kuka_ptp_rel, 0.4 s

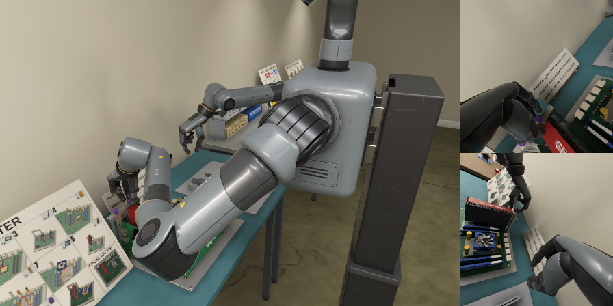R joints 27 71 -39 124 63 -53 12, 533 -185 209, 0 0 -100, 74 67 0, 7, tips 16 30 124, 25 63 125, 6 44 74, -13 40 67. L joints 33 44 -48 108 31 -65 40, 589 107 154, -2 0 -100, -94 34 2, 19, tips 17 -29 124, 25 -65 125, 6 -65 124, -13 -40 66. Torso joints 777. Base. Camera -33 741 702, 37 -83 -43, -91 -41 0

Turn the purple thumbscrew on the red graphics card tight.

R: GRIP(7.5)
L: PTP_REL {A1 1.12, A2 -16.92, A3 -0.16, A4 -9.08, A5 -22.44, A6 -29.31, A7 38.67}
L: GRIP(19.5)
